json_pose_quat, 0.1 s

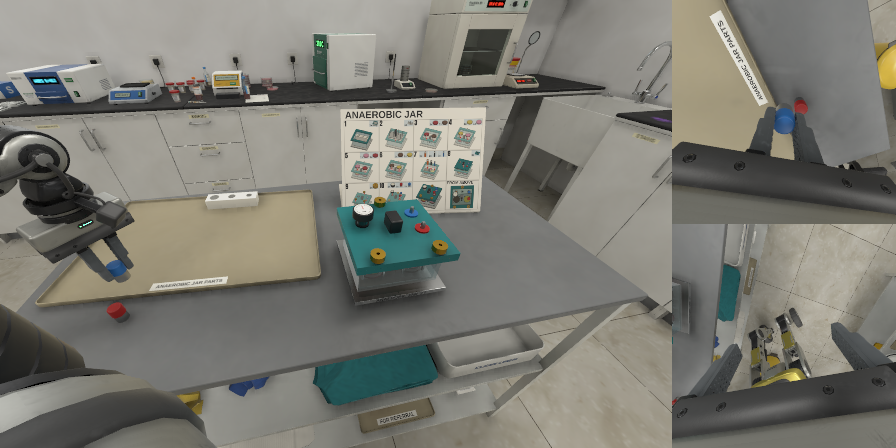R 330 -250 360, 0 0 -100, -29 -96 0, 110. L 181 528 119, 0 0 -100, -100 -3 0, 22. Base. Camera 114 43 455, 68 39 -62, 50 -86 0
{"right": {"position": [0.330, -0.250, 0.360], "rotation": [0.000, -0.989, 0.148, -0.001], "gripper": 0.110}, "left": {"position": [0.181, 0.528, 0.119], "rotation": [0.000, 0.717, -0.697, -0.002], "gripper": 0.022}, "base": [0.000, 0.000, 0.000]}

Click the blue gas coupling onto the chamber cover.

{"left": {"position": [0.228, 0.493, 0.138], "rotation": [0.000, 0.717, -0.697, 0.001], "gripper": 0.000}}
